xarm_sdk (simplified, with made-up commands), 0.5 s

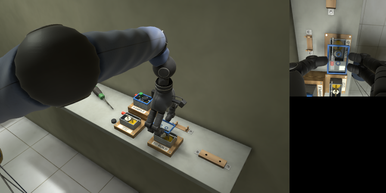R 584 -650 97, 0 1 -100, -100 0 0, 48, tips 0 -35 160, 15 35 162, -15 35 162. Base. Camera -1 -1021 758, 63 49 -60, 59 -81 -4
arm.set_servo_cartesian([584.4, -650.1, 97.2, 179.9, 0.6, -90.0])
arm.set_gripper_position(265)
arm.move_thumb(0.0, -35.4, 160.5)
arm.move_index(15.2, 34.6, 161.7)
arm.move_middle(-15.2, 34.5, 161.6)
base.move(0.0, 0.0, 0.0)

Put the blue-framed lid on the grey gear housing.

arm.set_servo_cartesian([584.5, -657.8, 87.0, 180.0, -0.1, -90.1])
arm.set_gripper_position(182)
arm.move_thumb(0.0, -28.8, 158.1)
arm.move_index(15.2, 29.5, 160.3)
arm.move_middle(-15.2, 29.3, 160.1)
base.move(-0.1, 0.0, 0.0)
